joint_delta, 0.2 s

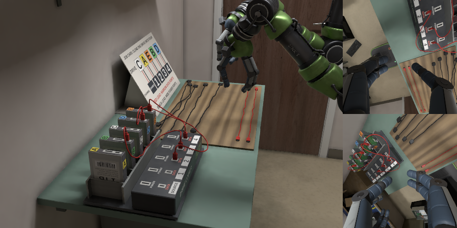R joints -24 0 132 26 -75 154, 469 25 322, 26 27 -93, -52 -77 -37, 32, tips 0 -25 145, 12 23 147, -12 23 147. L joints -3 -5 141 12 -100 162, 409 190 291, -3 6 -100, 90 -43 -5, 50, tips 0 35 145, 12 -33 147, -12 -33 147. Torso joints 785. Base. Camera 312 1251 690, 25 -87 -43, -96 -27 -2

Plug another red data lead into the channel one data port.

R499500500499500501501t500500500i500501500m500500500 L501500500501500499500t500500500i500500500m500500500 B500444499
